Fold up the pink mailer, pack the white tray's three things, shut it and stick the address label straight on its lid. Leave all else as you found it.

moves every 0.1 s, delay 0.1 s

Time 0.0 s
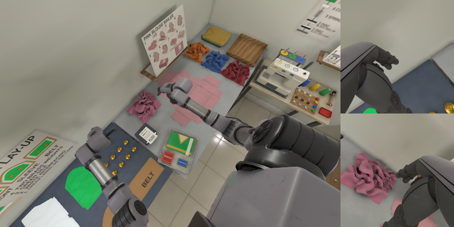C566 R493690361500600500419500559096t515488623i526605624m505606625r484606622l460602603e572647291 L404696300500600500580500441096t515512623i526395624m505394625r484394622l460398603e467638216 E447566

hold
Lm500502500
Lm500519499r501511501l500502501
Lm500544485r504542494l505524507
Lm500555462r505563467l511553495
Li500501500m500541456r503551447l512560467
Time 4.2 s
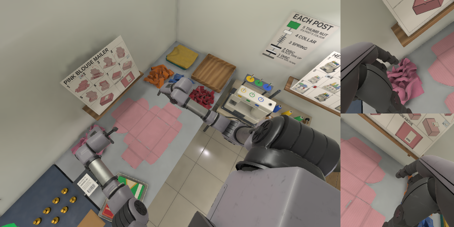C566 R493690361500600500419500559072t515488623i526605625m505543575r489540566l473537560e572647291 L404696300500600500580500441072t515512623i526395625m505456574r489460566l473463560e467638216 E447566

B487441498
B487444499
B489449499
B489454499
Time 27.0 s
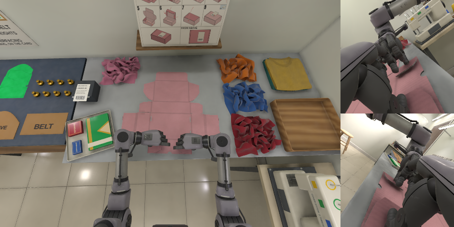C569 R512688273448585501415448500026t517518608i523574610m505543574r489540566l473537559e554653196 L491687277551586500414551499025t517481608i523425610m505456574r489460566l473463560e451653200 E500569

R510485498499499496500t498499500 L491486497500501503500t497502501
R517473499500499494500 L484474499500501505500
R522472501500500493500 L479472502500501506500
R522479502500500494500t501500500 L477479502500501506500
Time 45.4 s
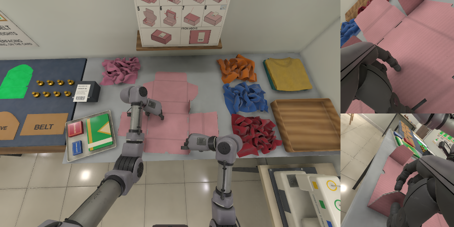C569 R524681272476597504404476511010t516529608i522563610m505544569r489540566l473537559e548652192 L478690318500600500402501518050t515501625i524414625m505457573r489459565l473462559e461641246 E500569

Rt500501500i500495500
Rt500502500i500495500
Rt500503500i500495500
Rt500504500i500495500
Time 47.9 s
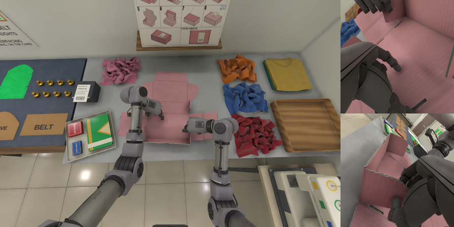C569 R524682296477596515403476509000t517536607i521549608m505547561r488543556l472539551e549653211 L478690318500600500402501518050t515501625i524414625m505457573r489459565l473462559e461641246 E500569

R502510498t500509496i499492495m500499501
R502507496t500499500i500499500m500500501r500499500l500499500
R502505496i500501500
R502503496t500499500
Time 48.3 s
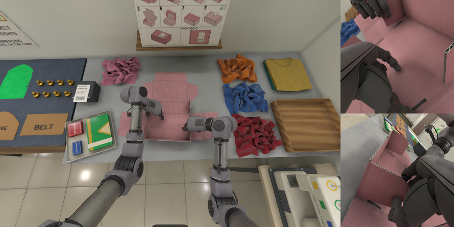C569 R524684298477596515403476509000t517535607i521550609m505547561r488542555l472539551e550653212 L478689318500600500402500518050t515501625i524413625m505457573r489459565l473462559e461641246 E500569

R502500497t500499500i500501500
R502497499t500498500i500502500m500500501r500500501l500500501
Rt499494501i501510501m500498506r500499505l500499504
R502499498t499491502i501513501m500498507r500498508l500499505
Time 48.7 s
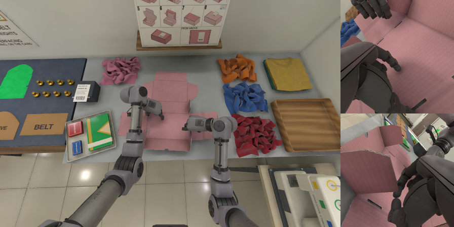C569 R524683298477596516403475509001t517533607i521552608m505546563r488542556l473539551e550653212 L478689318500600500402501518050t515501625i524414625m505457573r489459565l473462559e461641246 E500569

Rt499490502i502514501m500500506r500499508l500499505
Rt499491500i501512501m500500505l500500505
Rt499493500i501508500m500499505r500500503
Rt499496500
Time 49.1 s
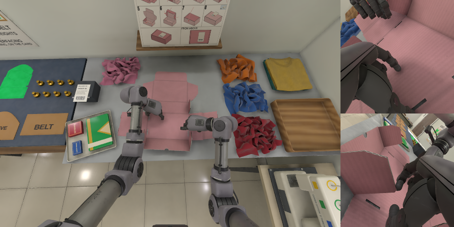C569 R524683298477596517404475509020t516522608i523569610m505545571r489540565l473538558e550653212 L478689318500600500402500518050t515501625i524414625m505457573r489459565l473462559e461641246 E500569

Rt500499500
R503502497t500502500
hold
hold
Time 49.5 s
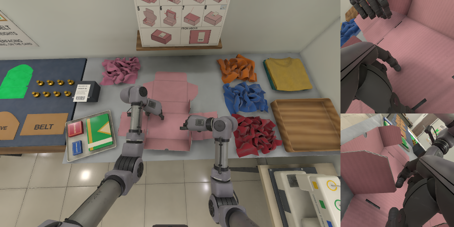C569 R525683298477596517403475509022t516521608i523571609m505544574r489540566l473538559e551653212 L478689318500600500402501518050t515501625i524414625m505457573r489459565l473462559e461641246 E500569

hold
R501488497t500496500i500504500 L501505493
R501477497t500492502i501507502 L498494493500499502500t500494500i500497501
R500474499i501507503 L484483496500498500500t500484500i499510500m500500499r500500499l500500499
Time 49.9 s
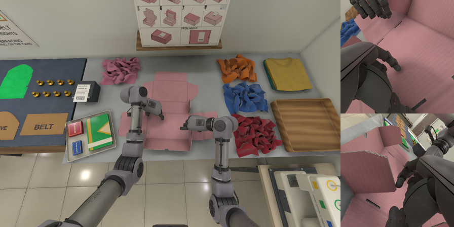C569 R525680298477596517403475509024t515520609i523573609m505544574r489540566l473538559e550653213 L478689317500600499401500517053t515501625i525408626m505457573r489459565l473462559e461641246 E500569

R496477505500499500500t500500499i500500499 L466476501500497497500t501473499i498525499m500500497r500500497l500500497
R490483512498495497500t500499500i500501500 L456477502500497494500t502468496i498531496
R486491516496491493500t500496504i500504504 L457482499499497493500t500508496i501493496m500500502r500501502l500500502
R484495520495489494500t499491510i500506509 L459488495499497495500t500515491i502486492
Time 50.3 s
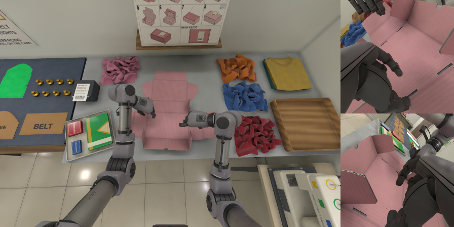C569 R523671300479597514402479505030t515516609i524577611m505544574r489540566l473538559e543651223 L464680317506600499401506513010t516471623i522435624m505456570r489459563l473462556e445643246 E500569

R483496522495489498500t500490513i501510513 L461495493499497496500t499514488i501487489
R485496522495491500500t500492510i500505509 L464501490500497497500t500499487i500502488
R485497522495493501500i500502505 L465504489500497497500t500496496i500501498
R485501522495494500500i500502502 L464507489499496497500t500493499i499507498m500500499r500499498l500500499
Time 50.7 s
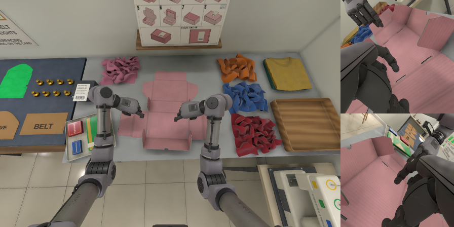C569 R516669309481598504402481492047t515504623i524588624m505544574r489540566l473538559e539645238 L448678313511599499401511509030t516485610i524423612m505456574r489460566l473462559e427644240 E500569

R486506520495494498500 L464510490t500499499i500501498m500500501r500499500l500501500
R491518512495492495500 L464518490500498502500t500499497i500502496
R495531504494491493500 L467525490501499504500t500501498i500500498m500500501r500500501
R498538500496493493500 L479518493500500504500t500492497i499508497m500500498r500500499l500499499
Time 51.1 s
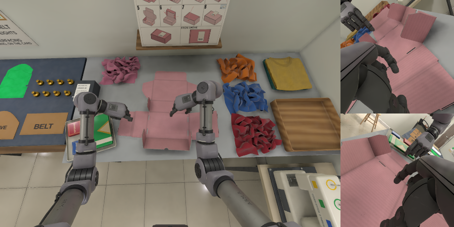C569 R511674316486599493403485482048t515503624i524590626m505544574r489540566l473538559e536639249 L433684309511599499401511505026t516482609i523425610m505457574r489459566l473463559e415643235 E500569

R499538500500497495500 L492508497t500499500i500501500m500500499r500501500l500499500
R500528500 Lt500501500m500500501
R500518499501500499500 Lm500500501l500500501
R500514495500500500500
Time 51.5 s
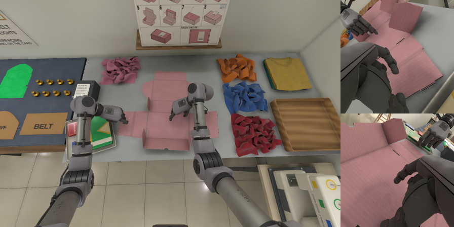C569 R511688316491599491403490478049t515503624i524590626m505544574r489540566l473538559e535638250 L429687308508600499400508505024t516480608i523427609m505457574r489460566l473462559e414643234 E500569

R500515492499500501500 L500500500
R500515490
Rt499499501
hold
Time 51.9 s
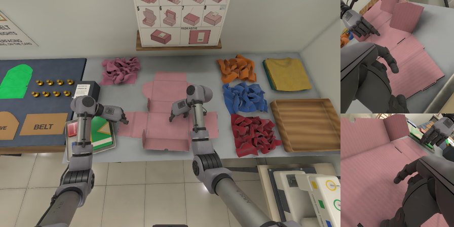C569 R511689315494600492403492478049t514503624i524590626m505544574r489540566l473538559e534639248 L429687308508600499400508505025t516481608i523426610m505456574r489460566l473462560e414643234 E500569

hold
hold
hold
L500500496
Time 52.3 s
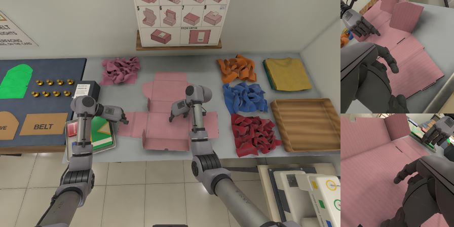C569 R510689315495600493403493478049t514503624i524590626m505544574r489540566l473538559e533639248 L429687308508600499400508505025t516482608i523426610m505456574r489460566l473462560e414643234 E500569

L500501496
L500501496
Rt501500501
hold
Rt502500501
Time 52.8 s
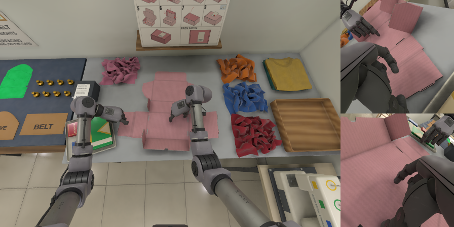C569 R510689315495600493403493478049t514503625i524590626m505544574r489540566l473538559e533639248 L429687307508600499400508505025t516482608i523426610m505456574r489460566l473462560e414643233 E500569

L500504498
L500510498
L501514498
Rt502500500 L502517497
L502515497
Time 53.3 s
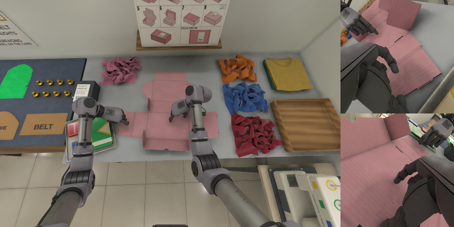C569 R510689315495600493403493478049t515503625i524590626m505544574r489540566l473538559e533639248 L429691308508600499400509505025t516482608i523426610m505456574r489460566l473462560e416643234 E500569

L502511497
L503506497
L506505496
L508502496500500498500t499500502
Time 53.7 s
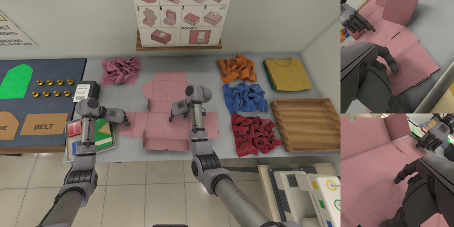C569 R510689315495600493403493478050t515502624i524590626m505544574r489540566l473538559e534639248 L430694308508600499400508505025t516481607i523427609m505456574r489460566l473462560e418644234 E500569

L506498496500500495500i500498501
L503491497499500491500t499500502
L503484497499500487500
L505478498499500484500t500498499
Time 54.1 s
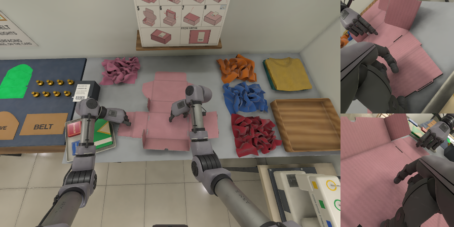C569 R510689315495600493403493478049t515502624i524590626m505544574r489540566l473538559e533639248 L432691307516599499402517505028t515484610i523425610m505456574r489460566l473462560e414642234 E500569

Rt502501501 L508477497499500483500t500497499i500501500
L511477497499500483500t500495498
Rt502503501 L515479497499500484500t500494498
L509487497499500488500t500493498
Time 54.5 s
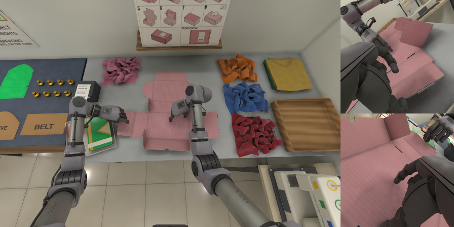C569 R510689315495600493403493478051t515501624i524590626m505544574r489540566l473538559e534639248 L435681307538592498408538505029t515485609i523426610m505456574r489460566l473462560e407640234 E500569

Rt502504501 L492499498499500498500t500493499
L481514498500500508500t500497500
L480529498501500514500t500501501
Rt502501500 L489532498501500514500t500503501
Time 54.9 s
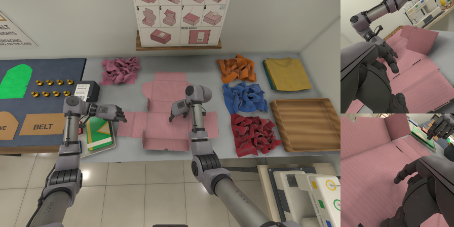C569 R510689315495600493403493478049t515503625i524590626m505544574r489540566l473538559e533639248 L431682307537593498407537505022t515479608i523426610m505456574r489460566l473462560e407639235 E500569

Rt502502500 L496519498500500508500
hold
hold
hold
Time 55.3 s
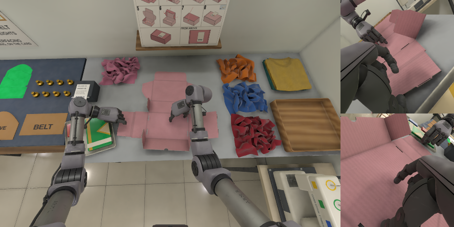C569 R511689315495600493403493478048t515503624i524590626m505544574r489540566l473538559e533639248 L429689308528596498404528505024t515481609i523426610m505456574r489460566l473462560e409640235 E500569

Rt503502501
hold
L499502496
Lt501501499
hold
Lt501502500
Lt501502500
L500503497
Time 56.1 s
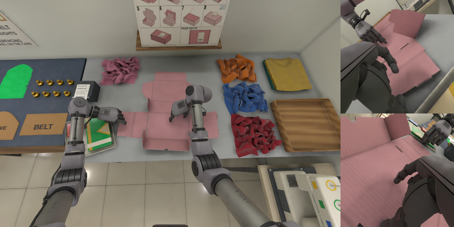C569 R511689315495600493403493478048t515504624i524590626m505544574r489540566l473538559e533639248 L428689308527596498404527505025t515481608i523426610m505456574r489460566l473462560e409640235 E500569

Rt503502501 L501509496500500501500
L503515496t501502501
L509514495
L515506496500500498500
